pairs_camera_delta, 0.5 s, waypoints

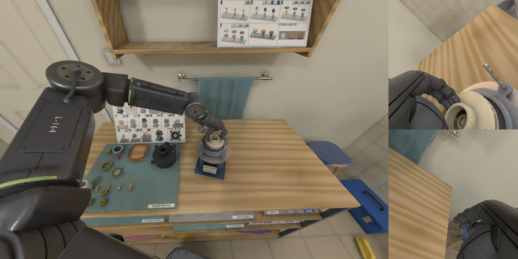R 478 72 262, 0 74 67, 31 -64 71, 81, tips 13 -10 103, 18 89 104, 3 90 105, -11 90 102, -24 88 86. L 91 38 568, -1 74 67, -96 19 -22, 43, tips 13 -11 105, 20 -67 106, 6 -67 106, -8 -34 55, -18 -33 50. Base. Head 18 42. Camera 612, 0 -74 -67

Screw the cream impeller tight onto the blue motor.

R: position x=+0 y=+0 z=+0 rotation rx=+0.0 ry=+0.1 rz=-0.1 | L: position x=+0 y=+0 z=-1 rotation rx=-0.1 ry=-1.7 rz=-2.0 grip=-1 thumb thumb_x=+0 thumb_y=+0 thumb_z=+0 index index_x=-1 index_y=+0 index_z=+0 middle middle_x=+0 middle_y=+0 middle_z=+0 ring ring_x=+0 ring_y=+0 ring_z=+0 little little_x=+0 little_y=+0 little_z=+0 | base forward=+0 left=+0 turn_left=+0.0
